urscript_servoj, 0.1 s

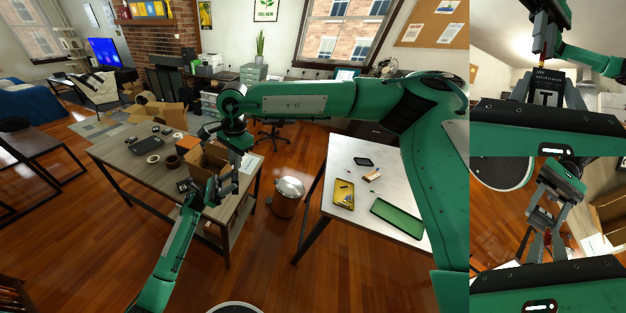R joints 109 19 -97 101 -72 87 -53, 518 -1 361, -1 -2 -100, 73 68 -2, 16. L joints 9 2 -16 98 -45 68 -89, 502 5 301, -1 -74 68, -100 1 0, 54. Torso joints 660. Base. Head 0 40. Camera 140 0 710, 76 0 -65, 0 -100 0
servoj([1.8972, 0.3241, -1.6906, 1.7585, -1.2641, 1.5243, -0.9179]) # right
rq_move(219) # right
servoj([0.1658, 0.0387, -0.2764, 1.7053, -0.7892, 1.1803, -1.5482]) # left
rq_move(129) # left
set_torso([0.660])
set_base([0.000, 0.000, 0.0000])
set_head([-0.0013, 0.6983])

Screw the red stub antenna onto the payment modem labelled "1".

servoj([1.8669, 0.3241, -1.6510, 1.7566, -1.2905, 1.5623, -1.4304]) # right
servoj([0.1667, 0.0385, -0.2767, 1.7081, -0.7894, 1.1777, -1.5460]) # left
rq_move(152) # left
set_torso([0.658])
set_base([0.000, 0.000, -0.0001])
set_head([0.0011, 0.6983])
